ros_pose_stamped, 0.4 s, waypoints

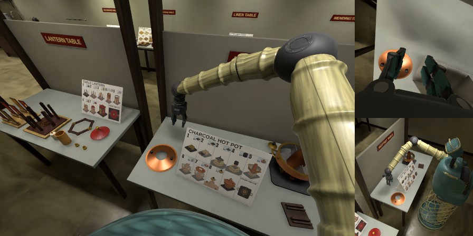R 736 196 211, 0 0 -100, -3 -100 0, 50. Base. Camera 130 24 811, 71 21 -67, 29 -96 0
pose: {position: {x: 0.7357, y: 0.1957, z: 0.2113}, orientation: {x: 1.000, y: -0.017, z: -0.002, w: 0.002}}
gripper: {position: 0.0500}
base: {forward: 0.0000, left: 0.0000, turn_left: 0.000}

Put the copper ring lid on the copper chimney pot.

pose: {position: {x: 0.6362, y: 0.3010, z: 0.1631}, orientation: {x: 1.000, y: -0.017, z: -0.003, w: 0.001}}
